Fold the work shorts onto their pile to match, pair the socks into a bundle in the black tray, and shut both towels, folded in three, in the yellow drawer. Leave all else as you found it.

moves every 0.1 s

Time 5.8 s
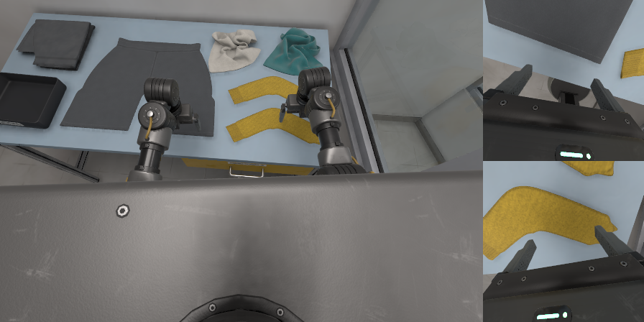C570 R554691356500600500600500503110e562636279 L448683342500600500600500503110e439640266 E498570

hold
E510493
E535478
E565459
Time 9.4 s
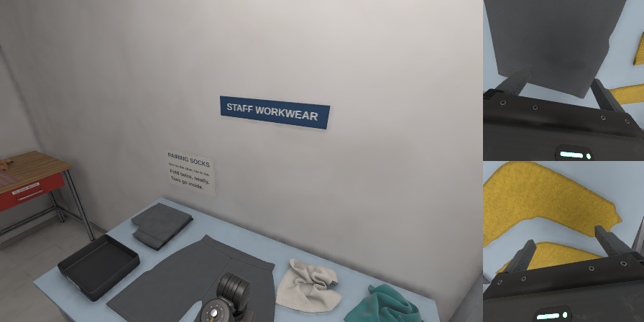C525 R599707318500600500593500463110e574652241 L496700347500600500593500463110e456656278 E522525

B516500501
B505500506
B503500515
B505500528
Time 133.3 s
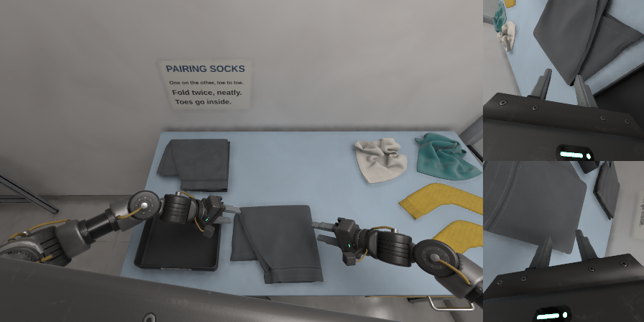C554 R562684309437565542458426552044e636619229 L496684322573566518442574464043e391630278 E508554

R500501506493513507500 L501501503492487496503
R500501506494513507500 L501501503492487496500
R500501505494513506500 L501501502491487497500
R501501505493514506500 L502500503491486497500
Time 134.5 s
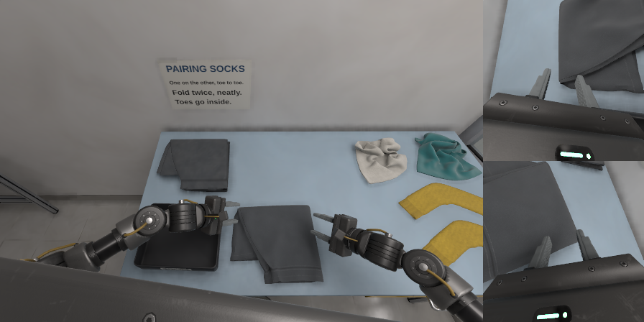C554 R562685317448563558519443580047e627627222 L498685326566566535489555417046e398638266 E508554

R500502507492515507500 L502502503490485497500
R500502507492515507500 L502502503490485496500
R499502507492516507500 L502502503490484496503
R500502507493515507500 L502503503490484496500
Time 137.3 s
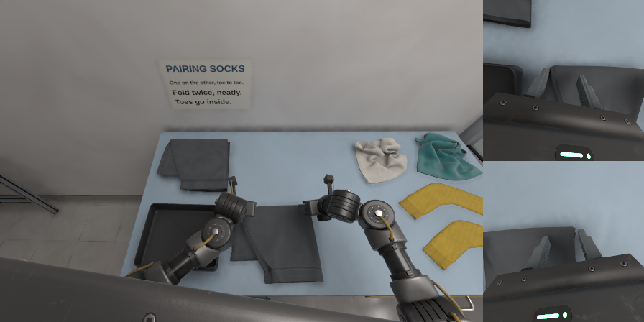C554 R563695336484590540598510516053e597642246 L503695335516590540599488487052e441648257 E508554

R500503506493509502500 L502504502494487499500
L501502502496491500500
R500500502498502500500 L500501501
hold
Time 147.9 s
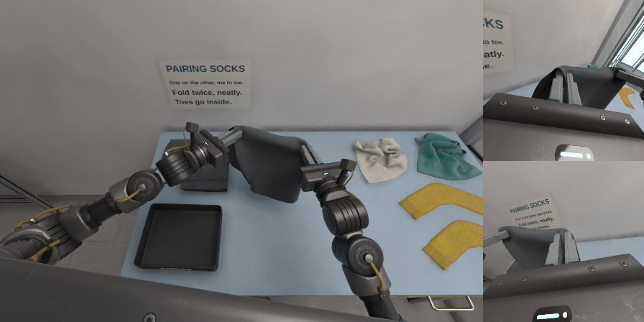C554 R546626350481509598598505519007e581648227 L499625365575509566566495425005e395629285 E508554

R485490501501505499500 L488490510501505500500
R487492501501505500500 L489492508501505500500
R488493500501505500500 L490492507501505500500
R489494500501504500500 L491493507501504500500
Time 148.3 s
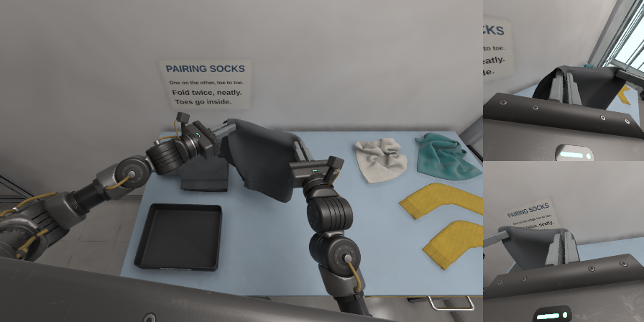C554 R541623350487508599599504512007e566649227 L495622369579508561561496421005e389622289 E508554

R489494500500504500500 L491493507500504500500
R489494501500504500500 L491494506500504500500
R490495501500503500500 L493495506
L496498503
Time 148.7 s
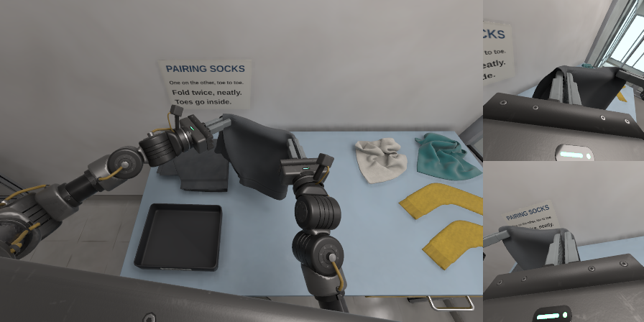C554 R536621350491508599600504508007e555649227 L492620371581508557558496419005e386618292 E508554

hold
hold
hold
hold
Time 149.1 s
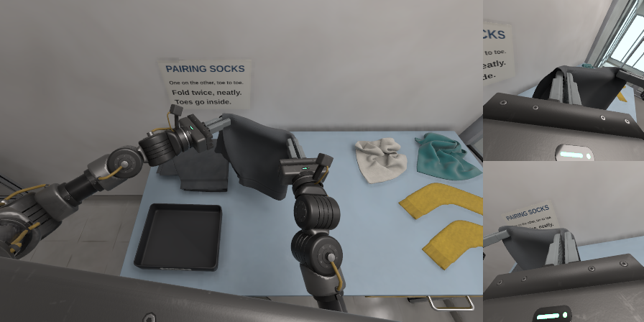C554 R536621351491508599600504508007e554648227 L492620371581508558558496419005e386618292 E508554

hold
R499499499
hold
R500499499 L500499499500501500500
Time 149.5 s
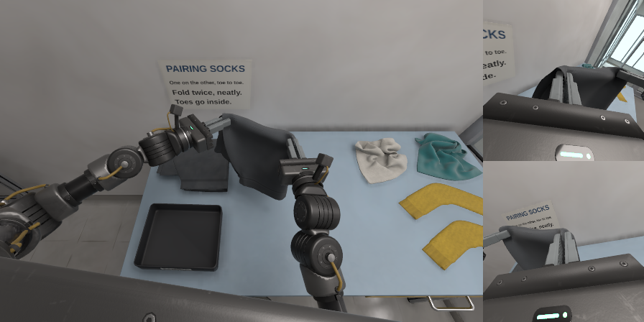C554 R536620350491508599600504508007e554648227 L492620371581508557558496419005e386618292 E508554

hold
R500499500
hold
hold
hold
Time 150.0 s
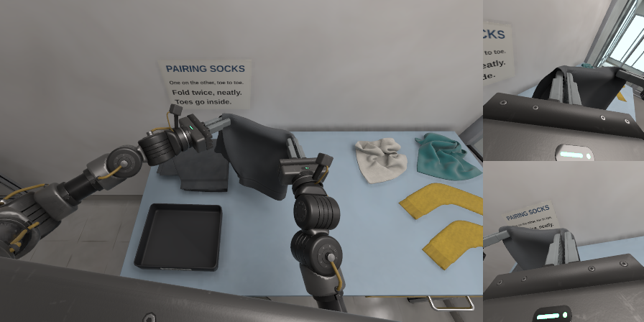C554 R536620350491508599600504508007e554648227 L492620371582508557557495418005e386618292 E508554

hold
hold
hold
hold
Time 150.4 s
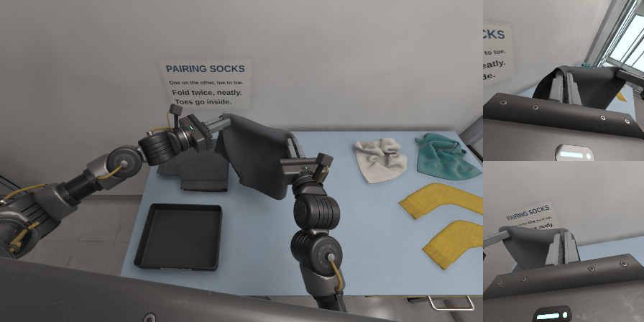C554 R536620350491508599600504508007e554648227 L492620371582508557557496418005e386618292 E508554

hold
hold
hold
hold
hold
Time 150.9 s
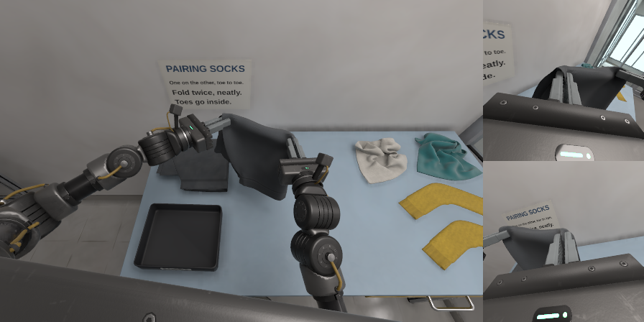C554 R536620350491508599600504508007e554648227 L492620371582508557557496418005e386618292 E508554

hold
hold
hold
B500500505
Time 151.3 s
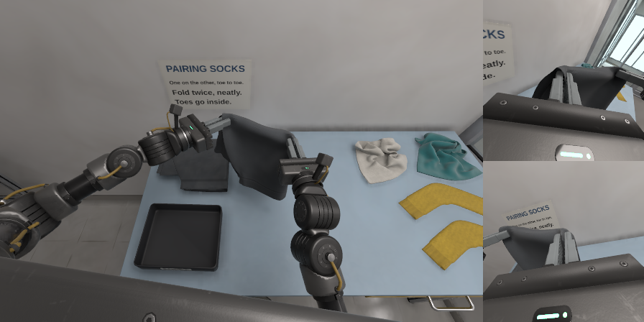C554 R536620350491508599600504508007e554648227 L492620371582508557557495418005e386618292 E508554

B500500517
B500500534
R498499500 L498499500 B500500550
L497499500 B500500563
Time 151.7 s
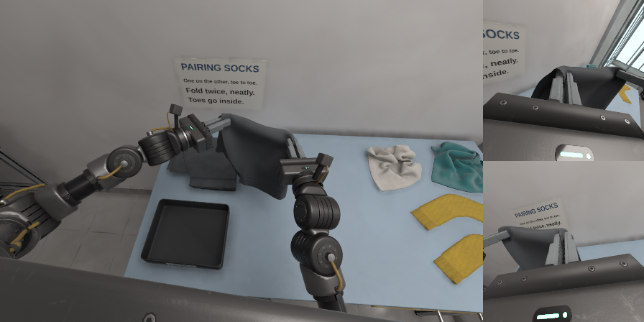C554 R536620350491508599600504508007e553648227 L492620371582508557557496418005e385618292 E508554

R497499499 L497499499 B500500571
L498500499 B500500574
R500500499 B500500573
B500500569
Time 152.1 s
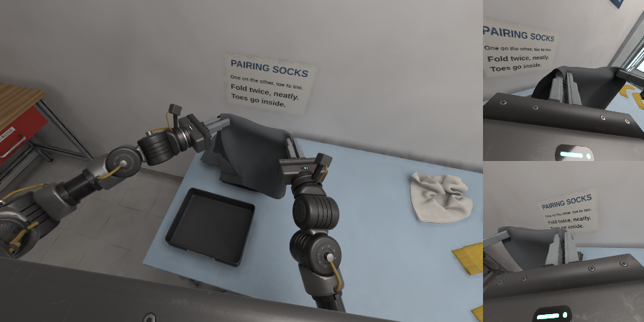C554 R536620350491508599600504508007e554648227 L491620371582508557557495418005e385618292 E508554

L501499499500499500500 B500500559
B500500546
B500500531
R502499499 L502499500 B500500515
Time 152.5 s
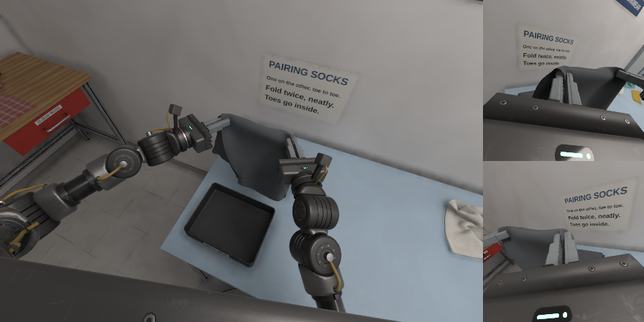C554 R536620351492508599600504508007e554648227 L491620371582508557558495418005e386618292 E508554

R503499499 L503500500
hold
hold
hold
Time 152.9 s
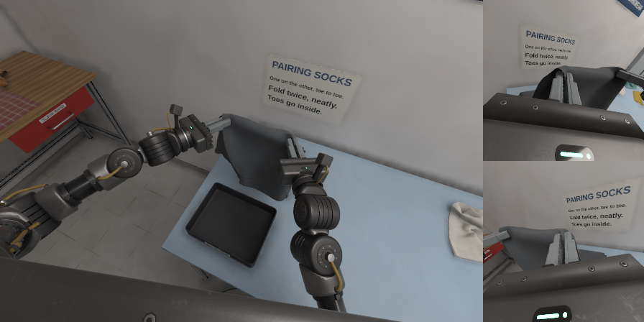C554 R536620350492508599600504508007e553648227 L492620371582508557558495418005e385618292 E508554

L499499500
hold
hold
hold
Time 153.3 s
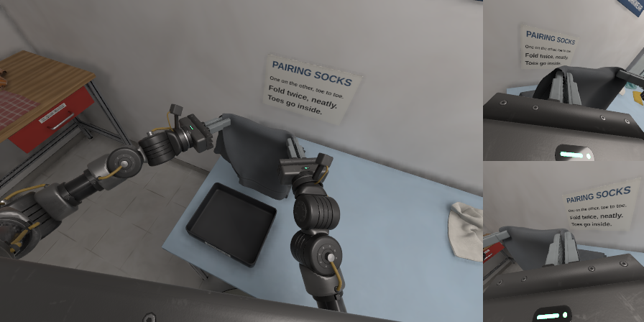C554 R536620350492508599600504508007e554648227 L492620371582508557558495418005e386618292 E508554

hold
hold
hold
hold
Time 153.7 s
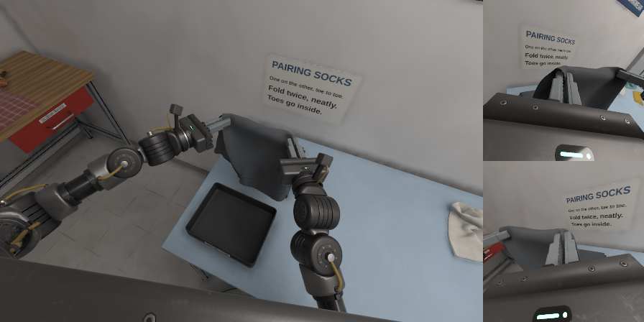C554 R536620350492508599600504508007e554648227 L492620371582508557558495418005e386618292 E508554

hold
hold
hold
hold
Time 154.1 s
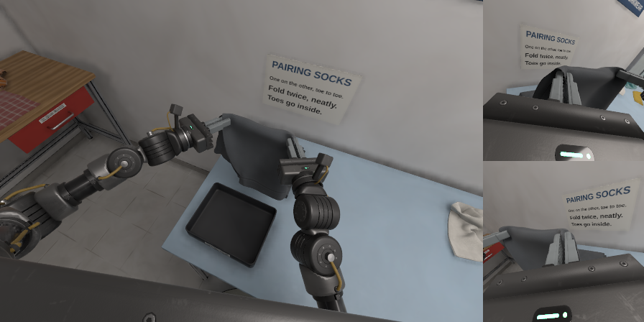C554 R536620350492508599600504508007e554648227 L492620371582508557558495418005e386618292 E508554

hold
hold
hold
hold
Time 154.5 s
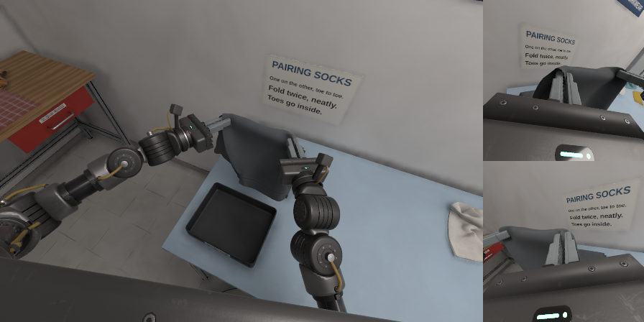C554 R536620350492508599600504508007e554648227 L492620371582508557558495418005e386618292 E508554

hold
hold
hold
hold
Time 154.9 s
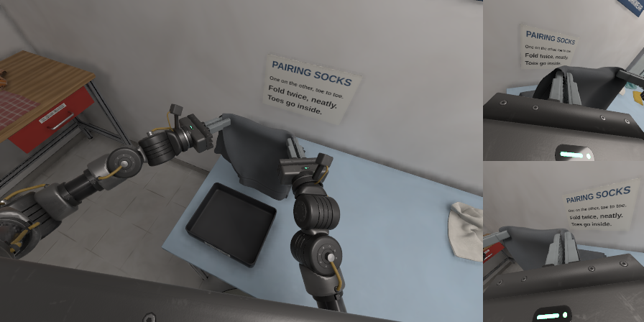C554 R536620350492508599600504508007e554648227 L492620371582508557558495418005e386618292 E508554

hold
hold
hold
hold
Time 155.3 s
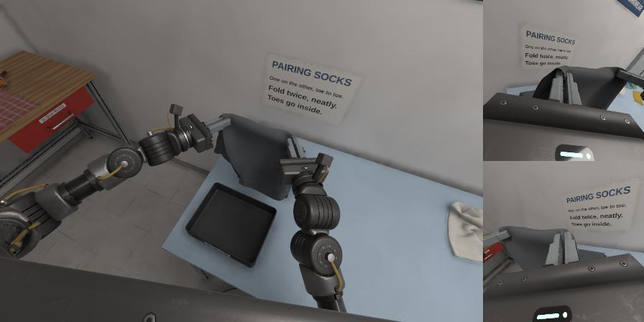C554 R536620350492508599600504508007e554648227 L492620371582508557558495418005e386618292 E508554

hold
hold
hold
hold
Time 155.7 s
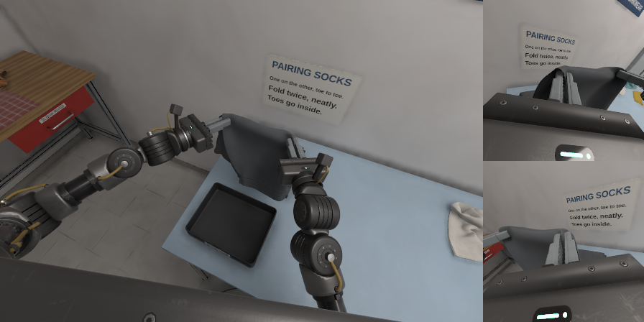C554 R536620350492508599600504508007e554648227 L492620371582508557558495418005e386618292 E508554

hold
hold
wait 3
R500500500 L500500500
R500505500e500505500 L500505500e500505500
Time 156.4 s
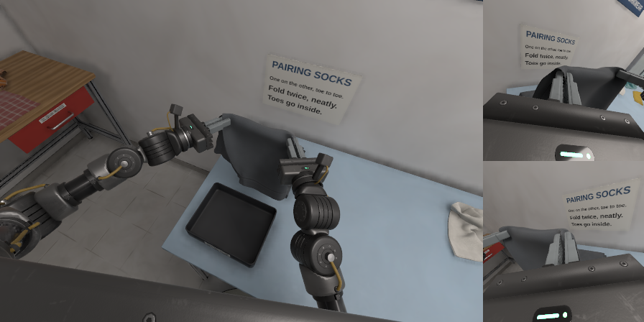C554 R536620350492508599600504508007e554648227 L492620371582508557558495418005e386618292 E508554

R500513499e500514500 L500513499e500514500
R500522499e501521499 L500522499e500522499
R500526500e502523498 L500527500e501525499
R500527500e502523498 L500527500e501524499
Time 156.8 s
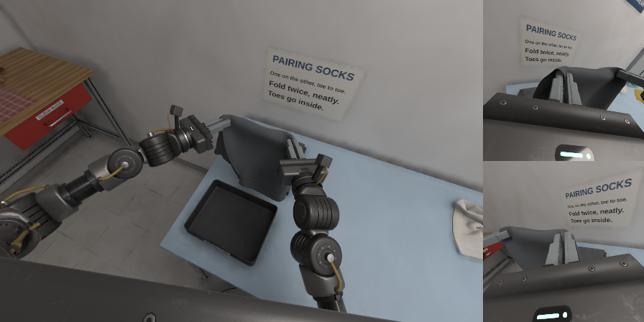C554 R536621350492508599600504508007e554650227 L492621371582508557558495419005e386620292 E508554

R501524500e501522499 L500524500e501523499
R500521499e500522500 L500521499e500522500
R500519499e499522501 L500519499e500522501
R500513499e498521503 L500513500e498518502
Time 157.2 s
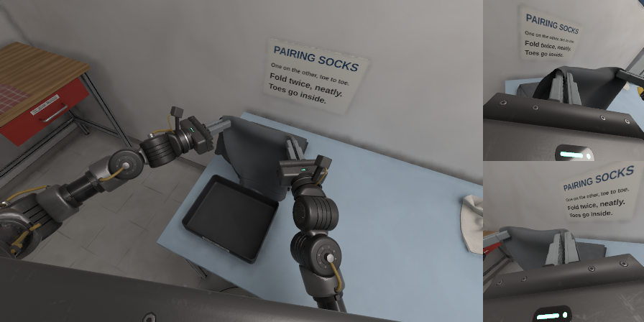C554 R536622350492508599600504508007e554648226 L492622371582508557558495419005e386619291 E508554

Le499510502
R500500500
hold
hold
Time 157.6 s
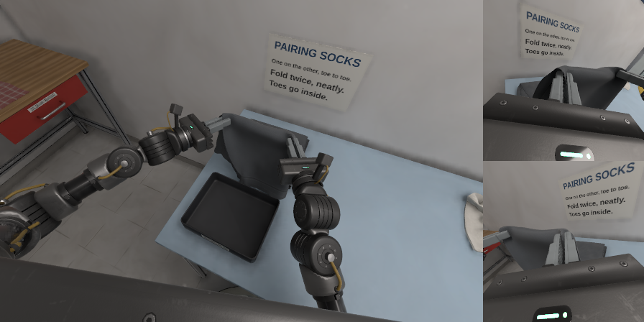C554 R536620350492508599600504508007e554648227 L492620371582508557558495418005e386618292 E508554

hold
hold
hold
hold
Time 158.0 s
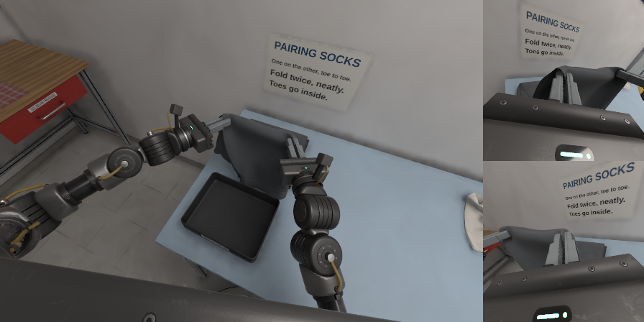C554 R536620350492508599600504508007e554648227 L492620371582508557558495419005e386618292 E508554

R502500502 L500500502
R504500505500499501500 L501500505
R505500507 L502500507
R505500508499499501500 L503501508499500500500
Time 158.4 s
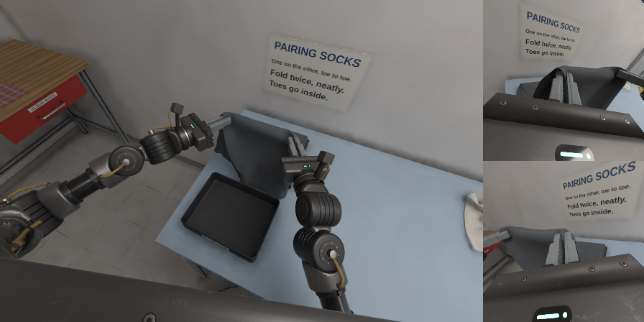C554 R537620352491508599599505509007e556649229 L492620373582508557558495418005e387618293 E508554

R505501509 L503502508498499501500
R504501510499500500500 L503502509
R504503510498499500500 L504502510499499501500
R505503511498499501500 L504502511498499501500
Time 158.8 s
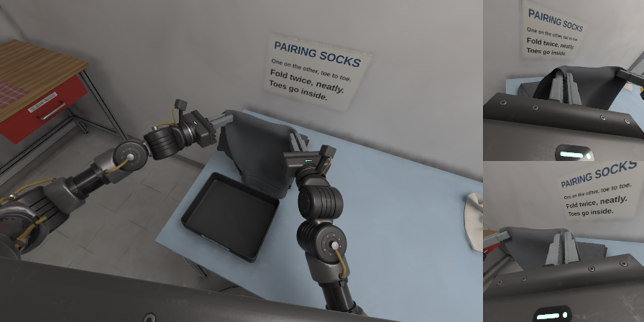C554 R539621356490510599599505509007e559649233 L493621376581510558558494419005e389618296 E508554

R506504512498499501500 L505504511497499501500
R506506512497500501500 L505506511497499501500
R506507512497500501500 L505508511498499501500
R505510511497499501500 L504510511498499502500
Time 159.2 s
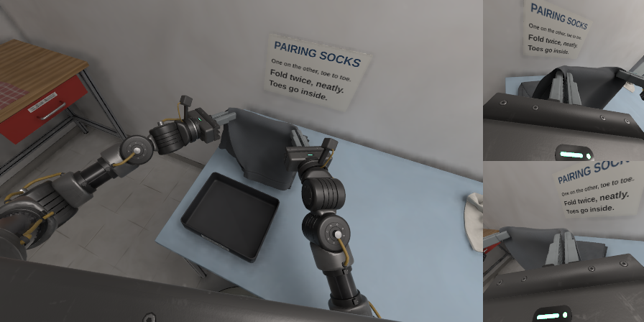C554 R541623361489513599599507510007e562648238 L496623381580513558559492420005e393618299 E508554

R505512511497499501500 L504513511497500502500
R506514511497500502500 L505514510497500502500
R506515510497500502500 L505515510497499501500
R505515510497499501500 L504515509497499501500
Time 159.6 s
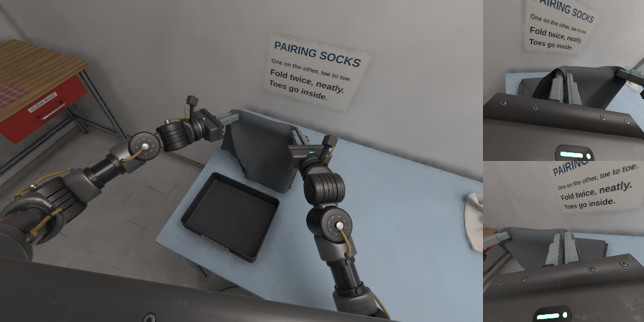C554 R543628366488517598599510510007e565648242 L498628385580517558560490420005e397618302 E508554

R504516509 L504515509497499501500
R505515509498500501500 L504515510498499502500
R505515510497500501500 L504515510498500501500
R505513511 L504513510498500501500
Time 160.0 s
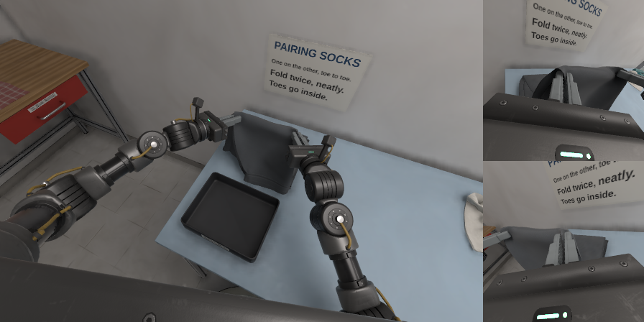C554 R545635370487521597599512510007e568647244 L500635390579521557560488421005e401619304 E508554

R506512511498499501500 L504512510498499501500
R505510510498499501500 L505509510498499501500
R506508510 L505508510498499501500
R505507509499500501500 L505507509
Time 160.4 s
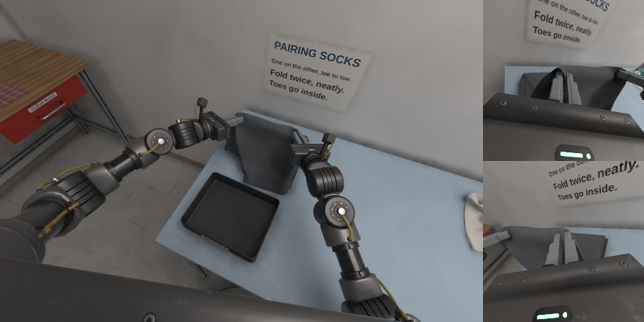C554 R547640375486523596599513511007e570647248 L502640394579523557561487422005e406619306 E508554

R505506509 L504507508
R504505509499500500500 L503505508499500501500
R504505508 L503504508
R504504507499499500500 L503504507499499500500
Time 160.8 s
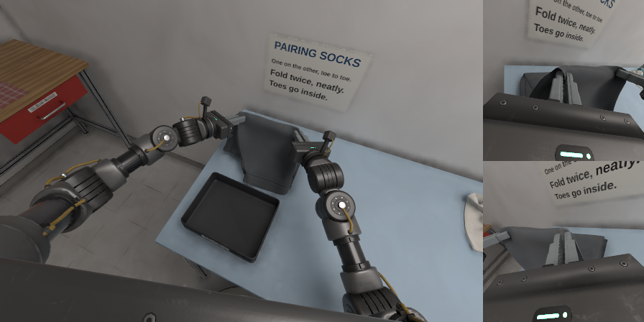C554 R549642379486524596598514511007e571646251 L503642398578524557561486422005e410618309 E508554

R504504506 L503504507499499500500
R503502506499500500500 L503503506
R502502503
L500501501
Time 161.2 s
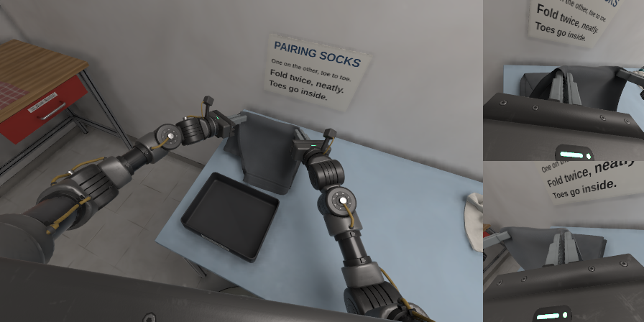C554 R550644381486525596598514511007e572645253 L504644400578525557562485423005e412618310 E508554

R500500499
hold
hold
hold
L499499500
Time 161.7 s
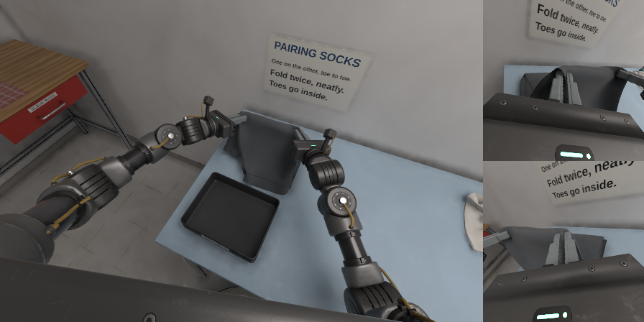C554 R550644381486525596598514511007e572645253 L504644400578525557562485423005e412618310 E508554

R498499499 L497499498 B501500499
R497499497500499500500 L496499496 B503500497
R496500495 L496500494500499500500 B506500495
R497501493 L496500493 B508500493
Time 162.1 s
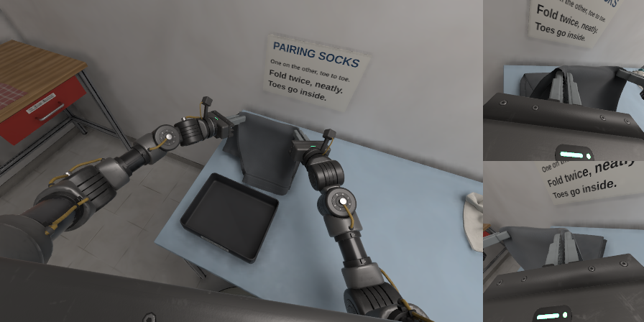C554 R549644380485525596598514512007e572645253 L503643399578525558562485423005e411618309 E508554

R495501492 L494501492 B509500492
R492500491500499500500 L491500489500499500500 B511500490
R489499489500498500500 L488499487500498500500 B512500489
R488499488500498500500 L487500485500498500500 B514500487
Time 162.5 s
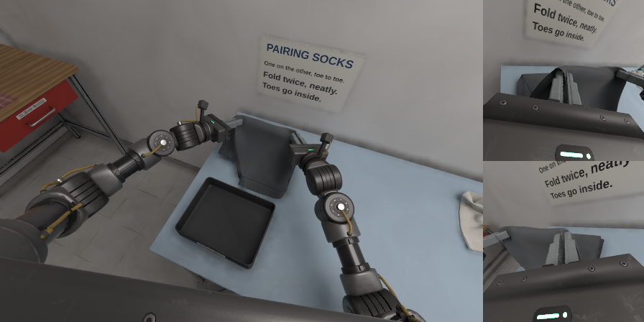C554 R546644376484526595598514513007e571646250 L500644394577525559563485424005e406620305 E508554

R487499488500498500500 L486500485500498500500e481502487 B515500487
R486499487501498500500 L484500484500498500500 B516500486
R484500487500497500500 L482500483500497500500 B516500485
R483500486500497500500 L481500482500497500500 B517500484
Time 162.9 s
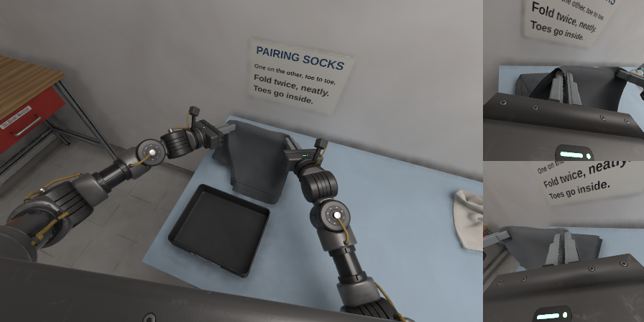C554 R541644372481525595598514516007e569647246 L494644389575525561565485426005e399621300 E508554

R483499486500497500500 L482499481500497500500 B517500485
R483500486500497500500 L481500482500497500500 B517500485
R483500487500497500500 L481500482500497500500 B516500485
R483500487 L481500482500497500500 B516500485
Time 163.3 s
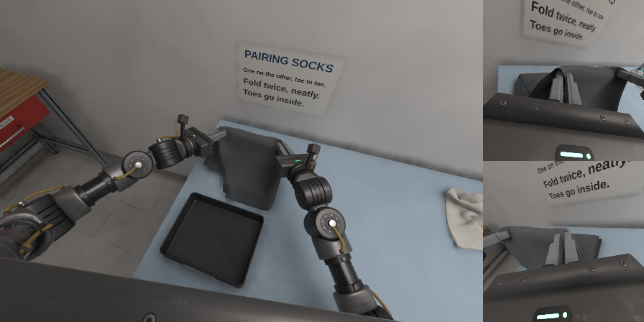C554 R533644366477526594597514520007e566648241 L486644380572526564569485429005e390622292 E508554

R483499488501498500500 L482500484 B515500487
R483499488501497500500 L482499484501498500500 B514500488
R485500489500497500500 L483499485501497500500 B513500489
R487499491500497500500 L485500487500497500500 B511500490
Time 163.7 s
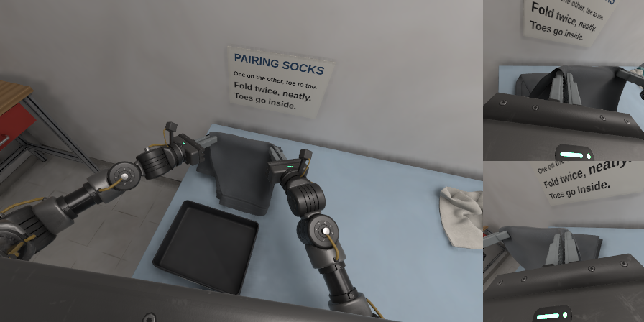C554 R526644361473525593596514524007e563648238 L478644374570525567571486431005e383621284 E508554

R488499492 L487500489500498500500 B509500492
R490500494500498500500 L489499491500498500500 B507500493
R491500495500498500500 L490499492500498500500 B505500495
R493499497 L491499495 B504500497
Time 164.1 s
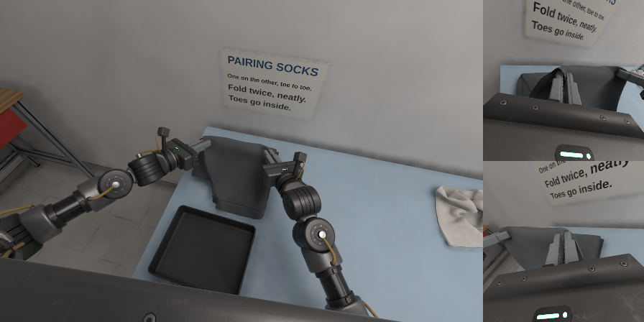C554 R522644359471525592595514527007e562649236 L474644370568526569573485433005e379620280 E508554

R494499499500499500500 L493500497500499500500
R495500500500499500500 L495499499
R496500500500499500500 L496500499500499500500
hold
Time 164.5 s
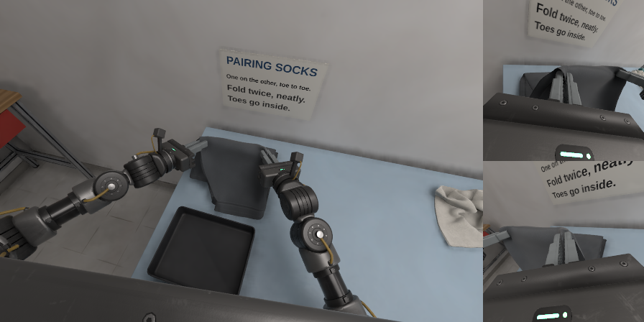C554 R520644359469525592595514528007e561648237 L471644370567526569574485434005e378619279 E508554

hold
L499499500
L500500500
hold
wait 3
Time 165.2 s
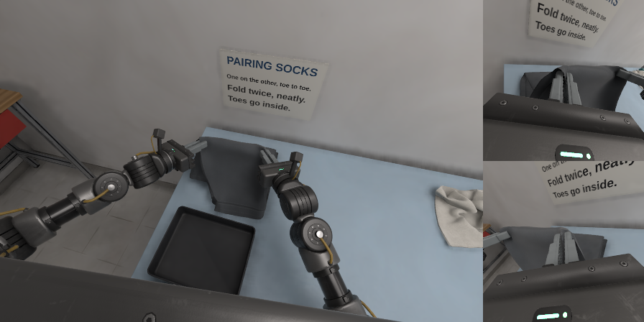C554 R519644359469525592595514528007e561648237 L471644369567526570574485434005e378620279 E508554

hold
R500500500
R501501501 L500501501
R501502503499500501500 L501502503499500500500
R502504504498500501500 L501503504498500499500
R501504504498500501500 L501504505
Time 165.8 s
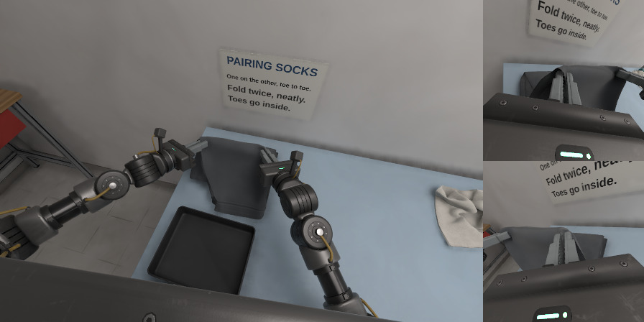C554 R520645360469527591595516528007e561648238 L471645371567527569574484434005e378620279 E508554

R502505505498500502500 L501504505498499500500
R502505505498500502500 L501505505497499500500
R502506506497500502500 L502505506497500500500
R502506507497500502500 L502507507496500499500
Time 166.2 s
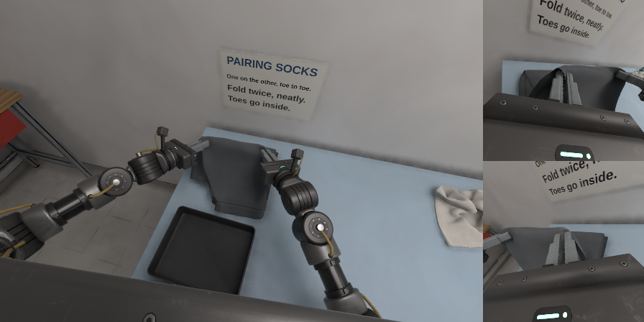C554 R520647362468529590594519527007e562648240 L472647373567529568574481435005e380620281 E508554

R502507508496500502500 L502507508496500499500
R502508508496500502500 L502508509496500499500
R502509509496500503500 L502509510495500499500
R503511510496500504500 L502510510494499499500
